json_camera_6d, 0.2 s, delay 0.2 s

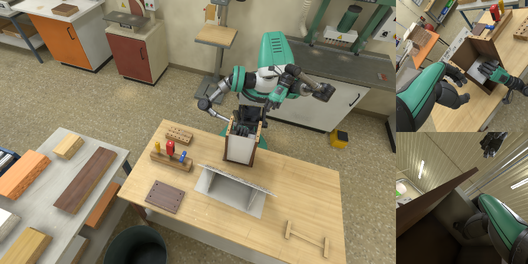R 274 56 1237, -34 75 -57, 21 -53 -82, 8, tips 21 33 124, 21 58 126, 4 54 124, -12 50 120, -27 53 108. L 398 -138 1117, 3 60 80, 67 -61 43, 22, tips 15 -28 124, 24 -66 126, 7 -65 125, -10 -40 66, -21 -39 59. Base. Camera 1209, 3 -60 -80
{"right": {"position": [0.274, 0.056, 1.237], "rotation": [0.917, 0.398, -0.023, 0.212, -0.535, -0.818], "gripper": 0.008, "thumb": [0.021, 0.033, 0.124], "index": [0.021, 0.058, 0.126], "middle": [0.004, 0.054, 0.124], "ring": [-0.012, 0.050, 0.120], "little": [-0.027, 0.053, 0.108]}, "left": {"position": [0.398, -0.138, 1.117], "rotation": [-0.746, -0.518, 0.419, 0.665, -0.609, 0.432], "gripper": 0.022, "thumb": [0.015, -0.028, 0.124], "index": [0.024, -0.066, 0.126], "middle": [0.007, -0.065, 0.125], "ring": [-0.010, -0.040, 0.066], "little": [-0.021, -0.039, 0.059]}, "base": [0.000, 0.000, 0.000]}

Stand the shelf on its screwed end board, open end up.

{"right": {"position": [0.272, 0.063, 1.250], "rotation": [0.882, 0.470, 0.031, 0.318, -0.544, -0.776], "gripper": 0.000, "thumb": [0.020, 0.083, 0.092], "index": [0.019, 0.028, 0.109], "middle": [0.004, 0.049, 0.122], "ring": [-0.012, 0.047, 0.118], "little": [-0.028, 0.054, 0.108]}, "left": {"position": [0.399, -0.140, 1.117], "rotation": [-0.746, -0.517, 0.419, 0.665, -0.607, 0.434], "gripper": 0.022, "thumb": [0.015, -0.028, 0.124], "index": [0.024, -0.066, 0.126], "middle": [0.007, -0.065, 0.125], "ring": [-0.010, -0.040, 0.066], "little": [-0.022, -0.039, 0.059]}, "base": [0.000, 0.000, 0.000]}
